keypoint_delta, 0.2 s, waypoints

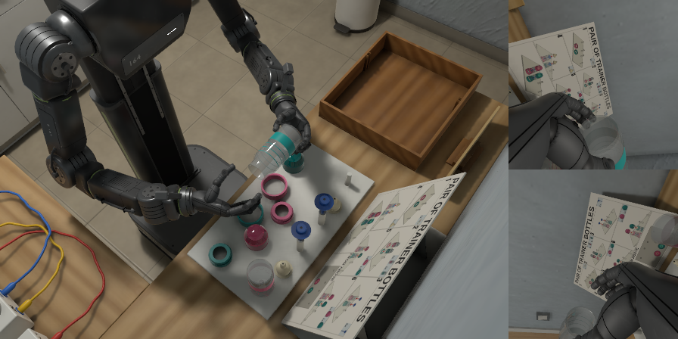R -74 817 467, 76 -41 51, 64 37 -67, 68, tips 13 -1 104, 18 79 105, 3 79 105, -10 80 102, -24 81 89. L 21 816 582, -35 -39 -85, -79 -37 49, 51, tips 12 -10 105, 17 -75 105, 4 -72 105, -10 -67 102, -23 -69 92. Base. Camera 1074, -5 85 52, 100 6 0

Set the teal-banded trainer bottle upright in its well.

R517498516494498506502501501t500500500i500501500m500499500l500501500 L500500500512505493489494507t502473494i499516499m500512498r500500500 B500500500
